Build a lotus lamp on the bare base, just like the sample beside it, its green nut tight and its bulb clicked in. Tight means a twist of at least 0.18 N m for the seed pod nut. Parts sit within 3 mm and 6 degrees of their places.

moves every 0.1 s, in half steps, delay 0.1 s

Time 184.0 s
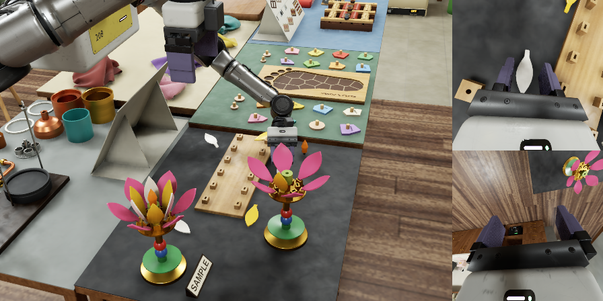C534 R483586436500600500532500595094e410570416 L534735578495566425400500507047e476664648

L502528496
L500530496
L498524500
L500514502
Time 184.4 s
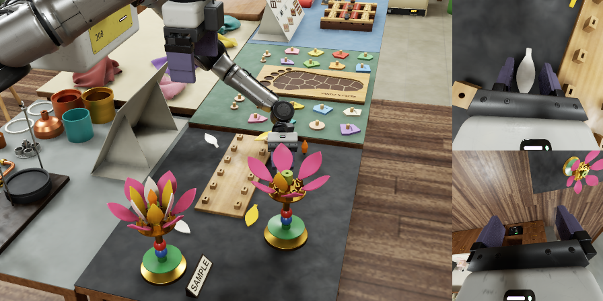C534 R483586436500600500532500595094e410570416 L534741577494566425400500507047e476665643

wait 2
L500500500
L500500500500500500483
L500500500
L500500500
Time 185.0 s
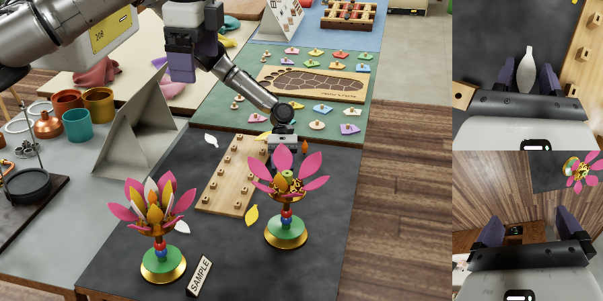C534 R483586436500600500532500595094e410570416 L534742577495566425400500507046e476665642

hold
hold
hold
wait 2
L500476500502500500500
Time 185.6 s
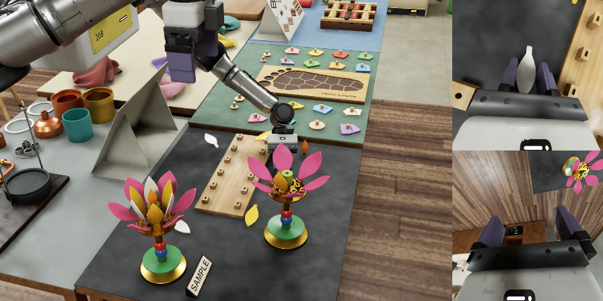C534 R483586436500600500532500595094e410570416 L534742577495566425400500507036e476665642

L500448498504500498500
L502424494512502494500
L501408484520504489500
L499396472529506485500
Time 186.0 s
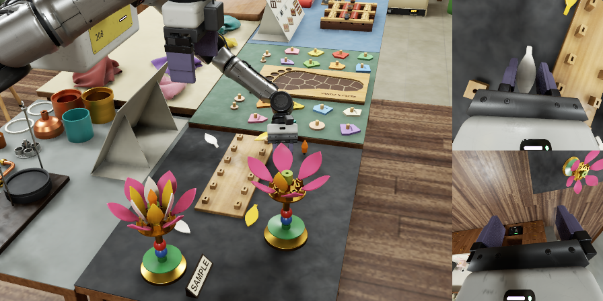C534 R483586436500600500532500595094e410570416 L534727576497573432400504509036e478660654

L499394466535508485500
L499396460537508485500
L500398454537508485500
L498400446538508487500e562468458
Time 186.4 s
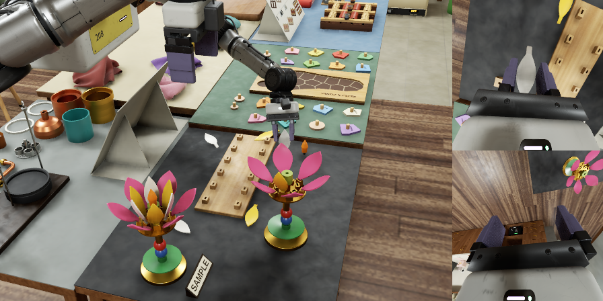C534 R483586436500600500532500595094e410570416 L534704567503588454402512517036e488651656

L500402442538508487500e566468436
L500406436540510487500e567468416
L496412430540510489500e566466398
L497418420540510491500
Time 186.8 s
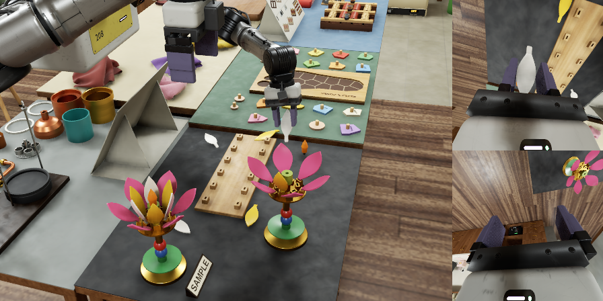C534 R483586436500600500532500595094e410570416 L534683554510598481405515527036e502644640

L497424414540510491500
L495438406540510493500
L496454398540512493500
L494478394542512495500
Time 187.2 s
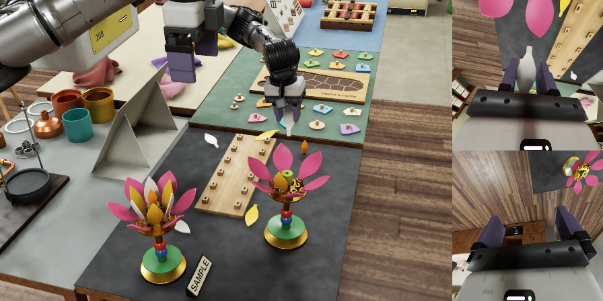C534 R483586436500600500532500595094e410570416 L533670534515598510408510539036e511635609

L494504396540510495500e486454341
L493532410532508495500e471466361
L496550430524506497500
L497556460514504498500
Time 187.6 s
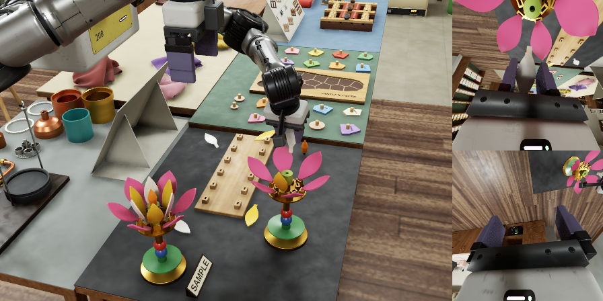C534 R483586436500600500532500595094e410570416 L533675514518592534411501545036e505627578

L499550484
L500532498
hold
hold
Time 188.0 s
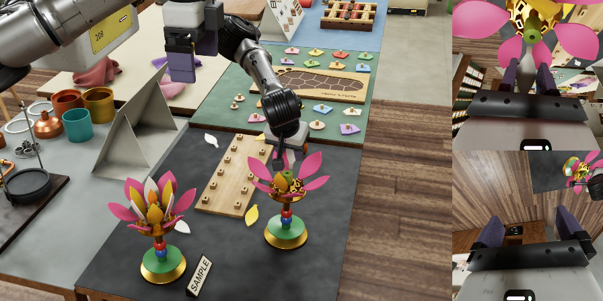C534 R483586436500600500532500595094e410570416 L532682512519591536411500546036e502629574

hold
L500516500
L502530498502498500500
L500532498
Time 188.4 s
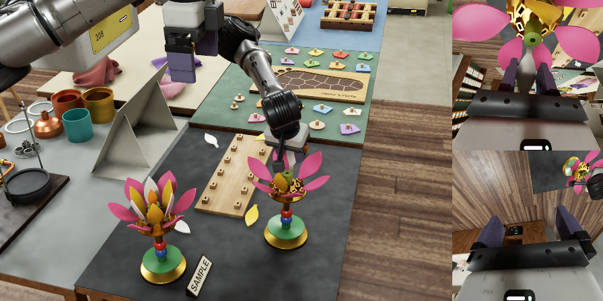C534 R483586436500600500532500595094e410570416 L533685512519591537411500545036e501630572

L500526500
L500514502
hold
hold
